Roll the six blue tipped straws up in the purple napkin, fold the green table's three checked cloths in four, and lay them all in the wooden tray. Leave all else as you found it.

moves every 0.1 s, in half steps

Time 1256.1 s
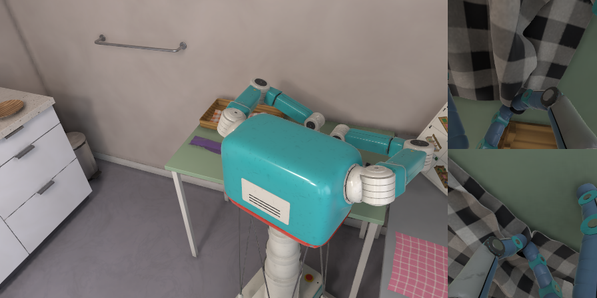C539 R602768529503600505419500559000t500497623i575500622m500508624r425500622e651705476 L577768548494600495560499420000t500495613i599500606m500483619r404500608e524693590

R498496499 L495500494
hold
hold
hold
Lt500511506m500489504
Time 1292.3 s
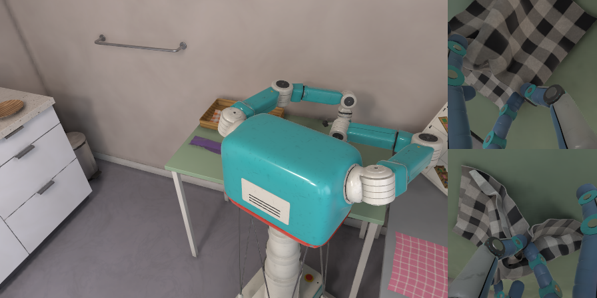C539 R601752527510597523425492566000t500497623i575500622m500508624r425500622e655697474 L613752555489596474419506558000t500506623i575500622m500493623r424500622e547689575

R497494498505498496500t500521484 L500494497490504503500
R497492498505500496500 L498494499493502502500
R498492496505500496500 L498494499493502502500
R498494496507498498500 L498494496493504502500
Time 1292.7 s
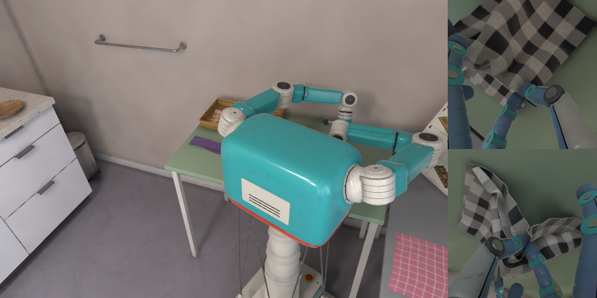C539 R601751527513595528425491565000t500497623i575500622m500508624r425500622e655697474 L613752554486593467420509560000t500506623i575500622m500493623r424500622e548691573

R498494496506498499500 L498494496493504502500
R498494496504500498500 L498494499493502502500
R497496498504500498500 L498494499494502501500
R497496498
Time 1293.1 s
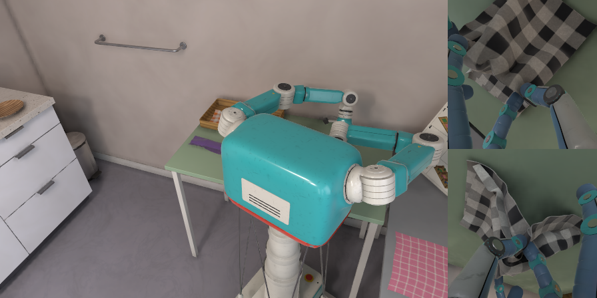C539 R600751527513594531424490564000t500497623i575500622m500508624r425500622e655697473 L612751554484592463421510561000t500506623i575500622m500493623r424500622e549692573

R498496499501500498500 L498496499497500500500
hold
R498498499
hold
hold
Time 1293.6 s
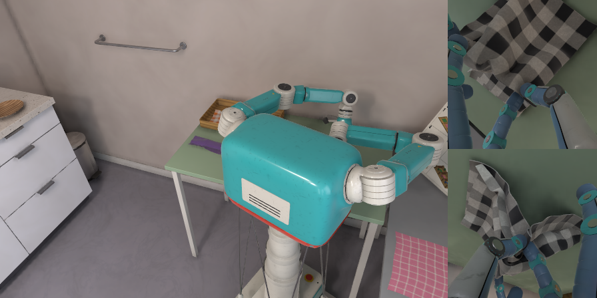C539 R600750527514594531424490564000t500497623i575500622m500508624r425500622e655697473 L612751554483591462421511561000t500506623i575500622m500493623r424500622e549692572

R498492499 L498492499503500500500
R498486499499500502500 L498486499e502484501
R500480500 L500480500504498498500
R500478500496500502500 L498476499504498498500
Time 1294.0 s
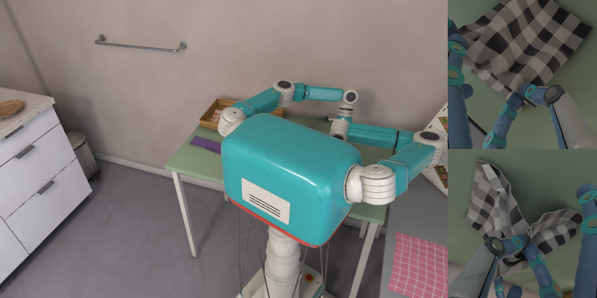C539 R600748527513594530424490564000t500497623i575500622m500508624r425500622e656695473 L613748554485592464421510560000t500506623i575500622m500493623r424500622e549689573

R500474500 L497474498506498499500
R501470498496500502500 L498470499507498498500
R500468497496500502500 L498468499507498498500
R498470499496500502500 L498470499506498499500
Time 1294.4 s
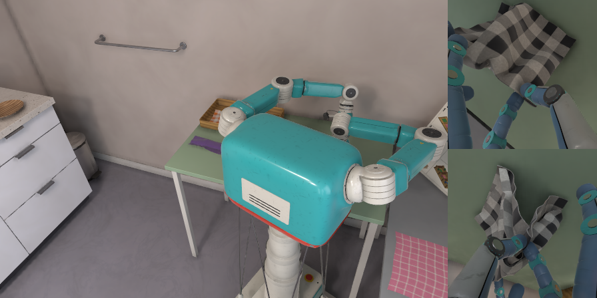C539 R600742527512596527424491565000t500497623i575500622m500508624r425500622e656692474 L612742554486594469420508559000t500506623i575500622m500493623r424500622e548685575

R500470500496500502500 L498470499506498499500
R500470500496500502500 L498468499505498496500
R500470500496500502500 L498468499505498496500
R498470499496500502500 L498470499506498499500
